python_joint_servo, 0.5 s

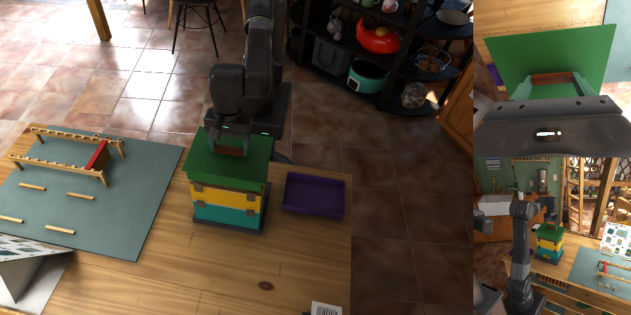R joints -9 26 66 0 87 9, 569 11 1186, 0 0 -100, -1 -100 0, 80. Torso joints 489. Base. Camera 1162 173 1893, -62 -15 -77, -22 98 -1
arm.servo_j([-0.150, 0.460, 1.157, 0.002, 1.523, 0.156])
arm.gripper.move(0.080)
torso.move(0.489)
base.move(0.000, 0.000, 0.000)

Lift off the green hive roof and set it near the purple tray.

arm.servo_j([-0.253, 0.506, 0.865, 0.001, 1.768, 0.259])
arm.gripper.move(0.070)
